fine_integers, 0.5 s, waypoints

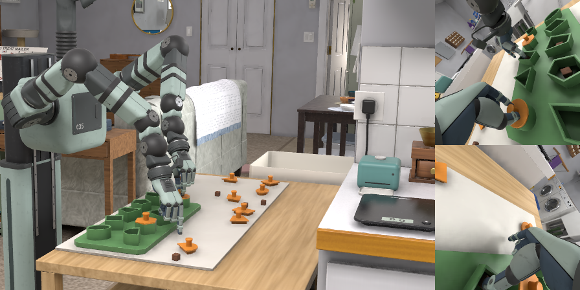R 581 -231 797, -16 8 -98, 87 -46 -18, 56, tips 13 -7 103, 13 88 104, 5 36 62, -8 33 55. L 499 -38 826, 1 -7 -100, -83 55 -5, 3, tips 13 -28 105, 14 -49 105, 6 -38 53, -9 -36 47. Base. Camera 1435 -1622 1305, -45 87 -18, 89 46 2
58082,-23138,79659,-25555,-15501,1406,5637,1342,-695,10274,1311,8756,10436,517,3647,6246,-810,3346,5518,49867,-3813,82620,14736,-27491,1073,310,1313,-2782,10464,1372,-4925,10533,558,-3779,5287,-875,-3583,4697,0,0,0

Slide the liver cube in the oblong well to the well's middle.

57158,-22934,79607,-25589,-15531,1396,5598,1285,-575,10206,1321,8889,10343,569,3665,6183,-815,3343,5455,49863,-3822,82632,14736,-27489,1074,0,1384,-3880,10153,1514,-3854,10153,557,-3780,5275,-873,-3587,4688,3,-10,-1
